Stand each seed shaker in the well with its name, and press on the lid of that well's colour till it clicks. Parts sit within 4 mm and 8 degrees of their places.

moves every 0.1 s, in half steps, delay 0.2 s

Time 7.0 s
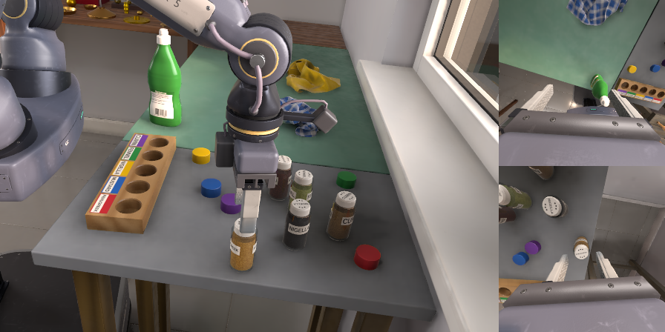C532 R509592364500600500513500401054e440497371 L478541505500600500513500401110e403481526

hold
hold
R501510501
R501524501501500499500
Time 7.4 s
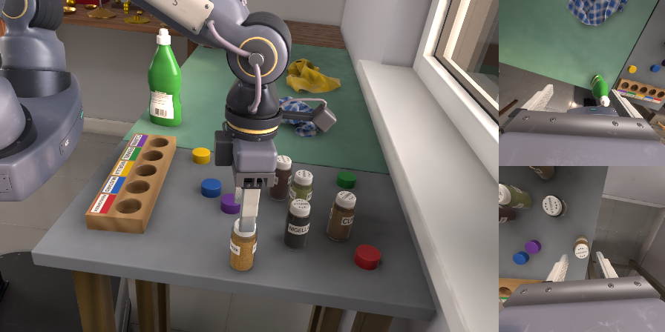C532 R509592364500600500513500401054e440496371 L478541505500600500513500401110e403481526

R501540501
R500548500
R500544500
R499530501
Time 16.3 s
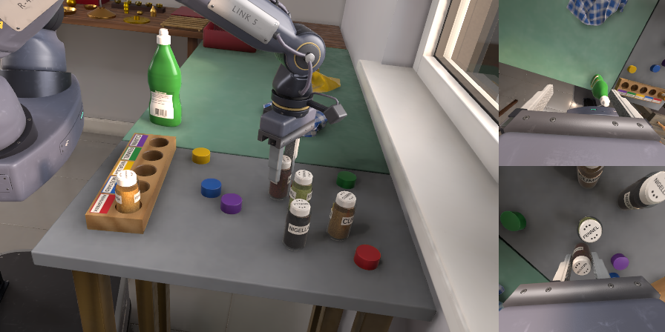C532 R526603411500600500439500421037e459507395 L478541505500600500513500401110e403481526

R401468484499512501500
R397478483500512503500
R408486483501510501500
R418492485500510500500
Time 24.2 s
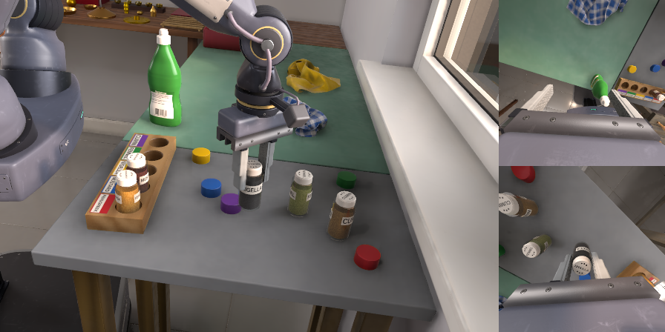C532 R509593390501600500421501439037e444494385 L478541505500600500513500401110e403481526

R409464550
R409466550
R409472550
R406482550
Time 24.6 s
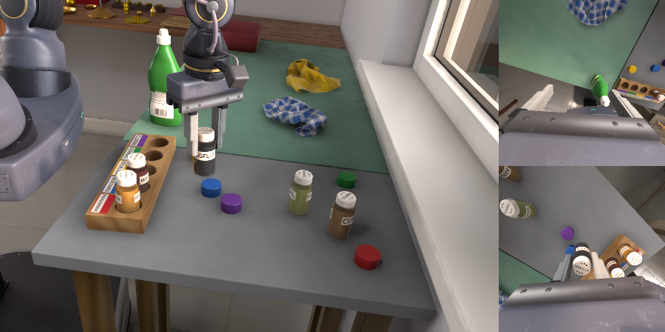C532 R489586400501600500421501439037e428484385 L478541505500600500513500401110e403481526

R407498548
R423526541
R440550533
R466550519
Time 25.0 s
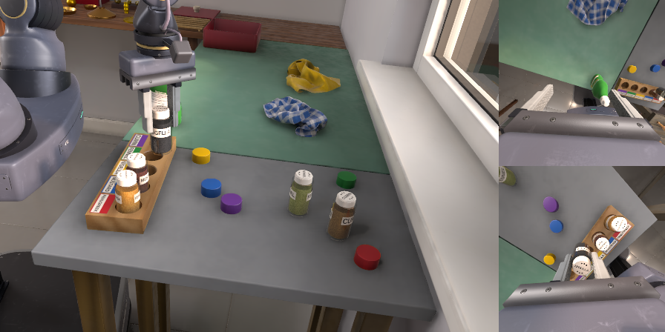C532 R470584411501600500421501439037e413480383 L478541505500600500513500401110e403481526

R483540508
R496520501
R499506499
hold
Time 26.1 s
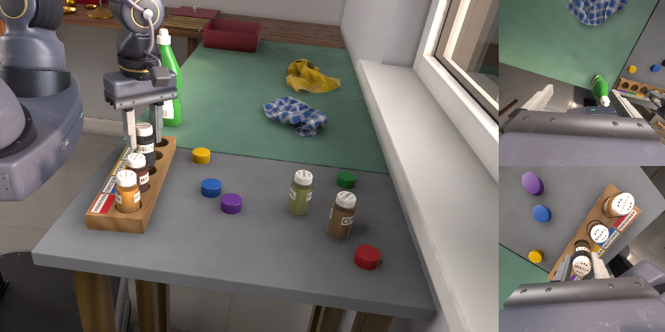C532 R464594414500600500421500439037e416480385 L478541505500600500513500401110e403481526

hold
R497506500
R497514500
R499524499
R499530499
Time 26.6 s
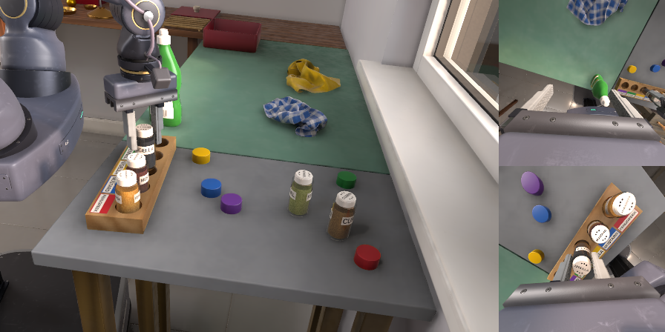C532 R464596414500600500421500439037e417480385 L478541505500600500513500401110e403481526

R497526500
R497520500500500500517
R499510501
hold
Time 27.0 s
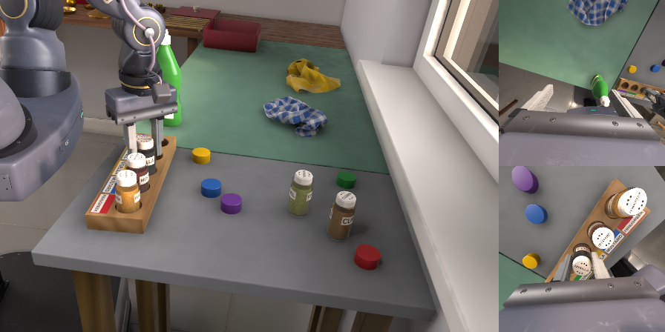C532 R464601414500600500421500439037e422481388 L478541505500600500513500401110e403481526

hold
hold
hold
hold
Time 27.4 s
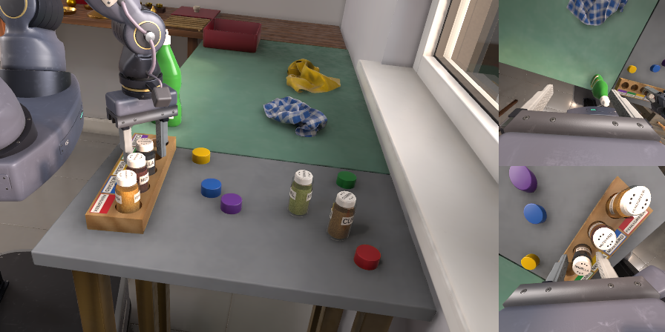C532 R464602414500600500421500439054e423482389 L478541505500600500513500401110e403481526

hold
R499482499
R499460499
R503430500
R511414497
R538424491
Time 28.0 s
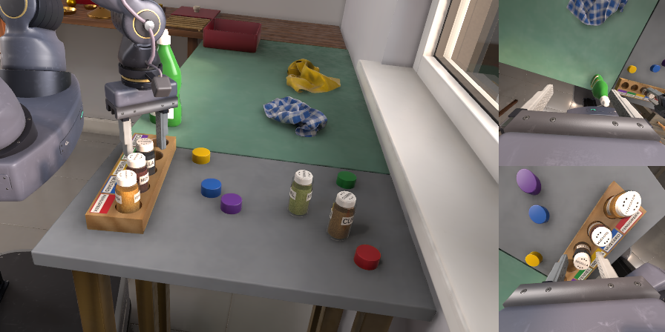C532 R464596414500600500421500439054e420481387 L478541505500600500513500401110e403481526

R568444487
R591476482
R602500479
R604512477
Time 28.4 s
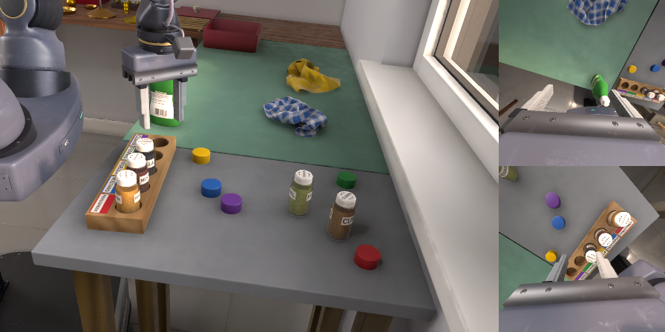C532 R475582412500600500421500439054e414480384 L478541505500600500513500401110e403481526

R604514477
R606516477
R605516479e580546511
R605516479e580552508
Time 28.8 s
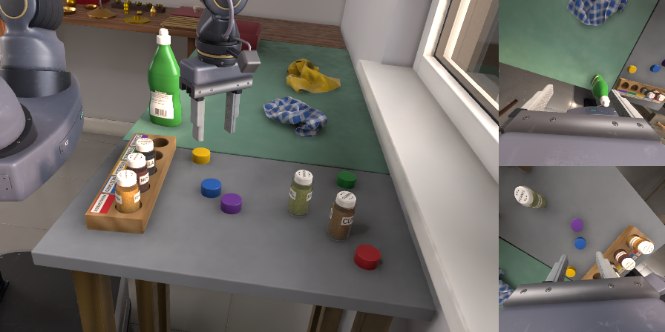C532 R498584407500600500421500439054e431485389 L478541505500600500513500401110e403481526

R604516477e578558511
R599518479e576566512
R594518482e572572511
R572518485
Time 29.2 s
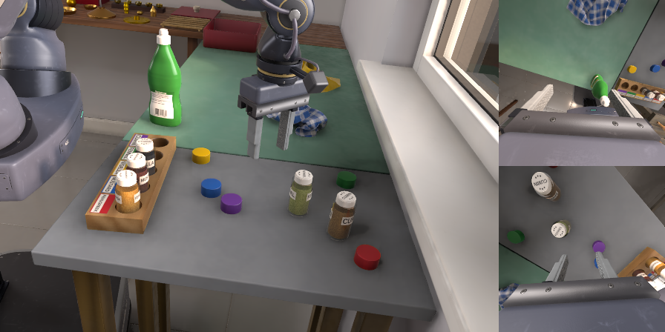C532 R521588402499600500421500439054e448496392 L478541505500600500513500401110e403481526

R543514492
R518508496
hold
hold
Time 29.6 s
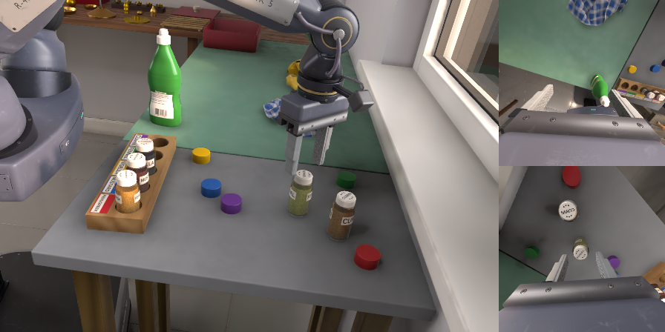C532 R535592400500600500421500439054e460508393 L478541505500600500513500401110e403481526

hold
hold
R499508501
R499522501
R497540500
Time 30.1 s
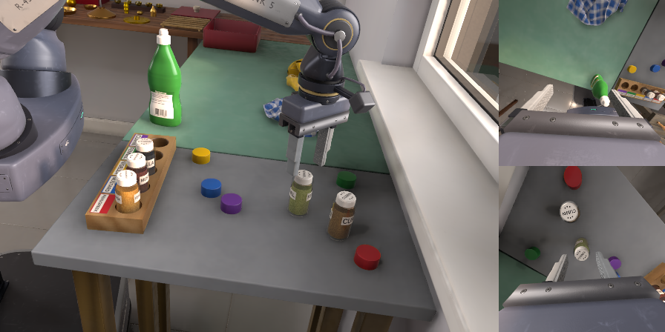C532 R535592399500600500421500439054e460509393 L478541505500600500513500401110e403481526

R497550500
R497544500
R497528500
R497512500
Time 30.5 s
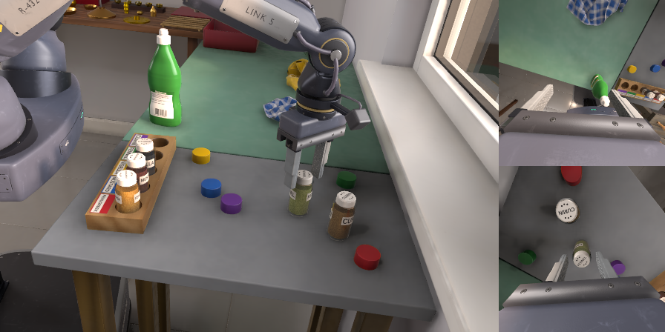C532 R535600400500600500421500439054e462512393 L478541505500600500513500401110e403481526

hold
R500498500
R499498501500500500480
R499498501
hold
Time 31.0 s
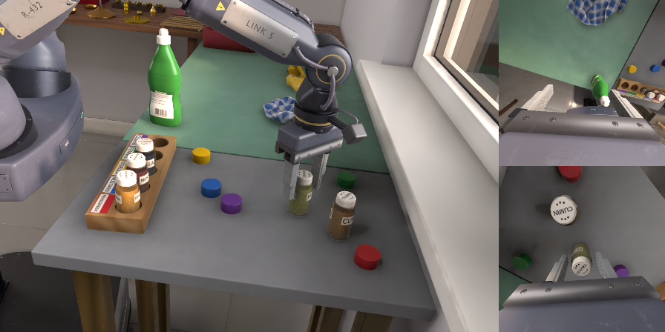C532 R535605400500600500421500439054e463513393 L478541505500600500513500401110e403481526

hold
hold
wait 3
R489488503
R476476510
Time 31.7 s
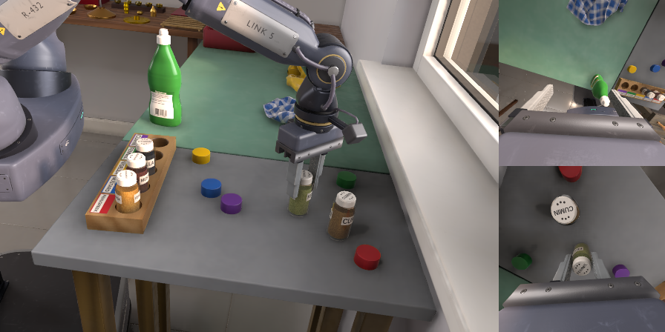C532 R535605400500600500421500439037e464513394 L478541505500600500513500401110e403481526

R450464520
R425462529
R410464534
R406468535
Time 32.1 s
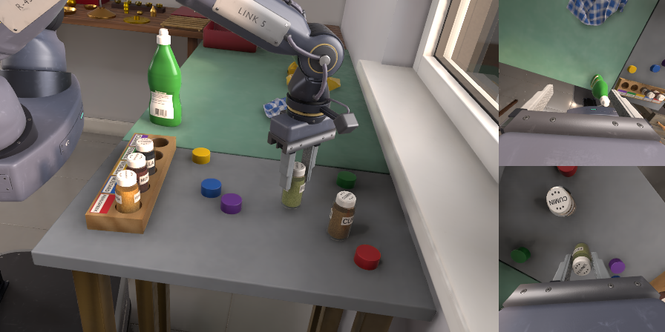C532 R530601402500600500421500439037e459507394 L478541505500600500513500401110e403481526

R403472538
R402474540
R405476537
R405476537
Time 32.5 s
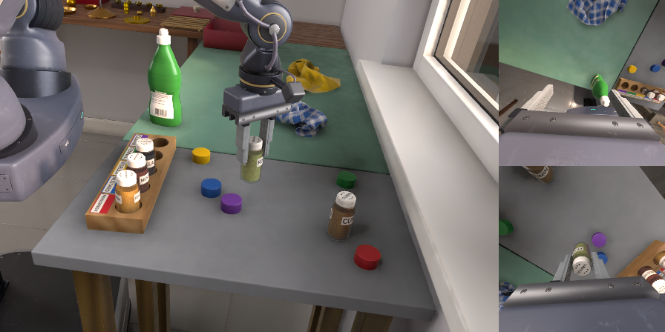C532 R510594410501600500421501439037e445493394 L478541505500600500513500401110e403481526

R405476537
R403478538
R403480538
R403486538
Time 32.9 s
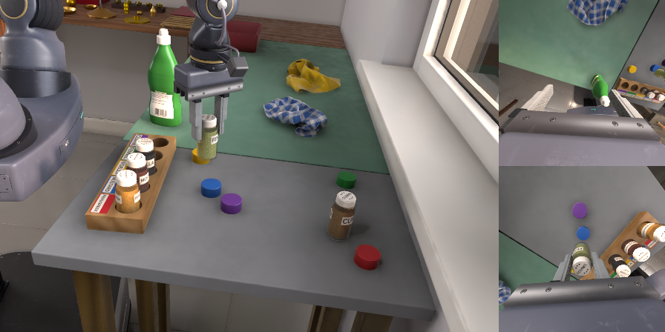C532 R489589418501600500421500439037e430484393 L478541505500600500513500401110e403481526

R416508531
R435532525
R462540515
R484534507
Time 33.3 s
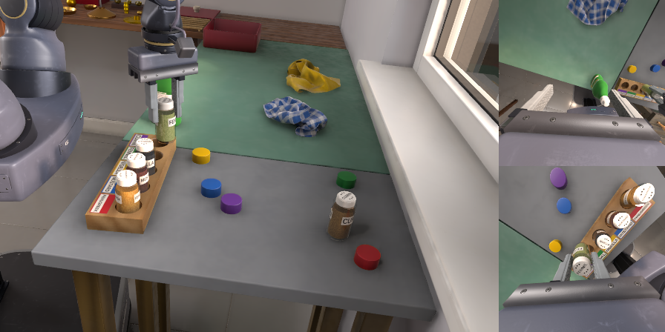C532 R469587426500600500421500439037e419480390 L478541505500600500513500401110e403481526

R496520501
R497504500
hold
hold
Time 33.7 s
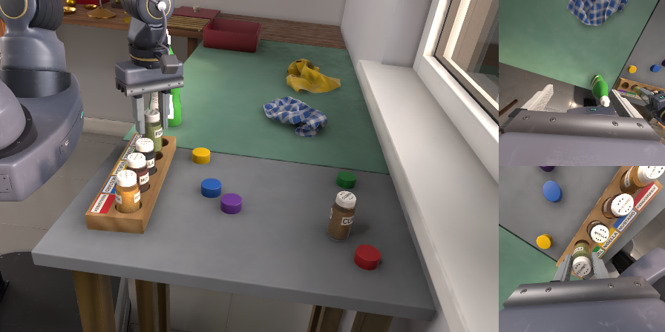C532 R464594428500600500421500439037e421480393 L478541505500600500513500401110e403481526

R499508499
R499516499
R499524499
R499528501
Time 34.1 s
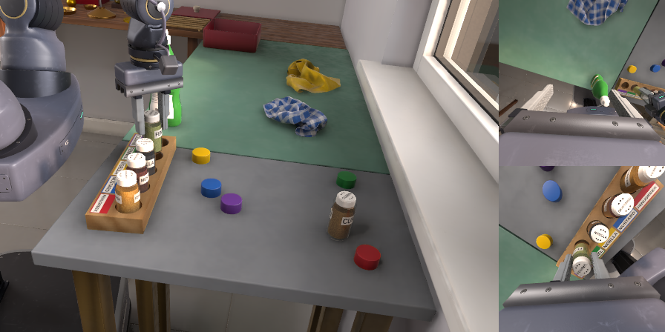C532 R464595428500600500421500439037e422480393 L478541505500600500513500401110e403481526

R499526501
R499518499499500499517
R499510499
hold
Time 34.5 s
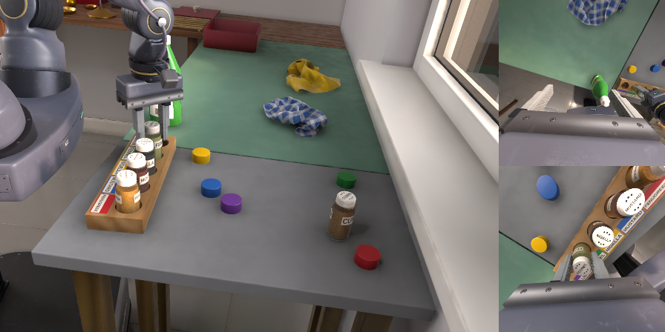C532 R464601428500600500421500439037e426482396 L478541505500600500513500401110e403481526

hold
hold
hold
hold
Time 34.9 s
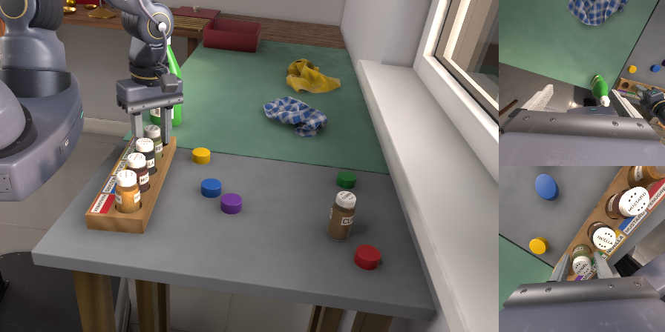C532 R464602428500600499421500439053e427482397 L478541505500600500513500401110e403481526

hold
R497482500
R499462499
R503432497
R510414493
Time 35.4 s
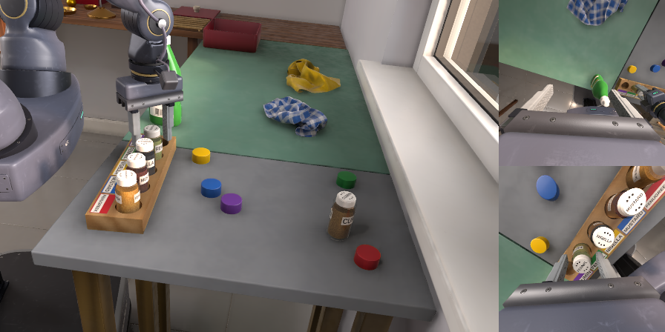C532 R464600428500600499421500439054e426482397 L478541505500600500513500401110e403481526

R533420482500498500500
R560442470499496499500
R583472459497496500500
R594496453496496499500
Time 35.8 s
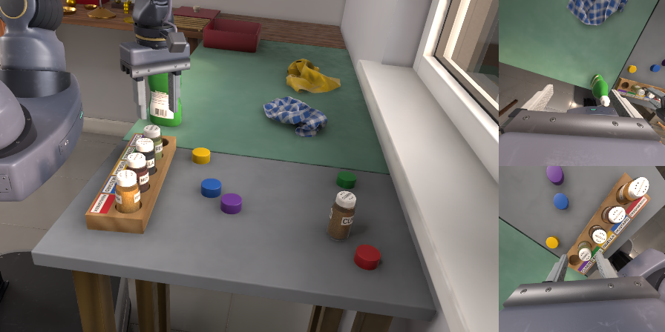C532 R470583425501600500421500438054e417479389 L478541505500600500513500401110e403481526

R597510450497494497500
R597510450497494497500
R597510450497494497500e564530502
R597510450496494496500
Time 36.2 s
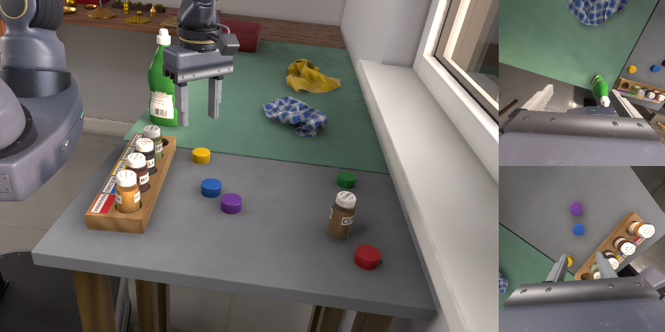C532 R490583415502600498424500435054e425482391 L478541505500600500513500401110e403481526

R596510449497494494500
R597510450499494496500
R594510453497494497500
R595510455497494497500
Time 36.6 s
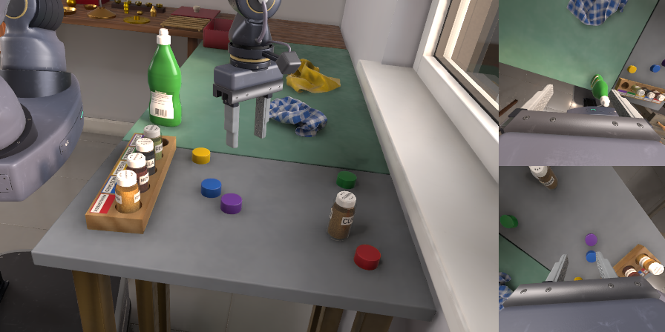C532 R512585404504600496427500432054e439489392 L478541505500600500513500401110e403481526

R598510452496496496500
R595512452497496494500
R594514453499494496500
R587514457497494497500
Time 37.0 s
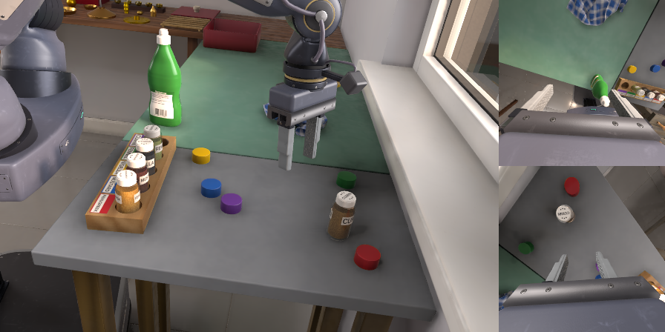C532 R533588394505600494430499429054e454501392 L478541505500600500513500401110e403481526

R563514467497496497500
R538512479
R517506492
hold
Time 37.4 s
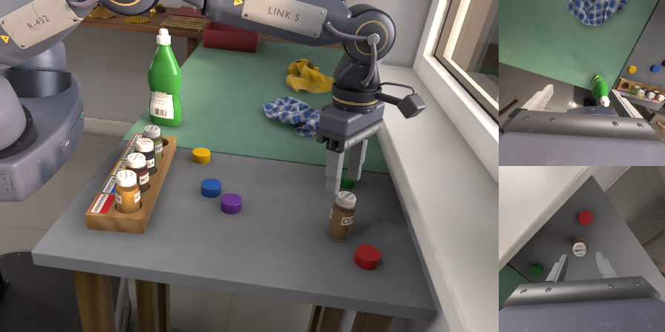C532 R549591386507600493432499426054e467519392 L478541505500600500513500401110e403481526

hold
hold
hold
hold
hold
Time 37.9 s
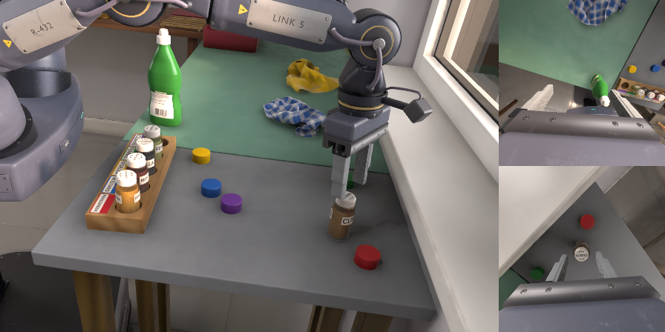C532 R551592385507599493432500426054e468523392 L478541505500600500513500401110e402481526

hold
R497508500
R499522501
R499540501
R497550500
R497544500
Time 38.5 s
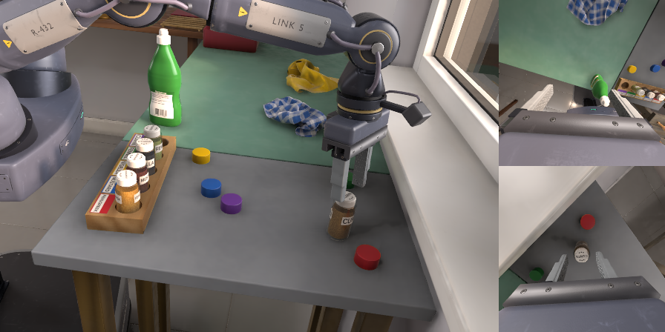C532 R551594385507599493432500426054e469523392 L478541505500600500513500401110e403481526

R497530500
R497514500
hold
hold
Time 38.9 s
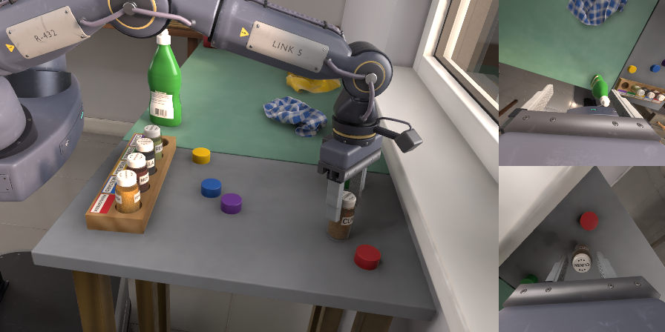C532 R551604385507599493432500426054e470526392 L478541505500600500513500401110e403481526

R499498501499500499480
hold
hold
hold
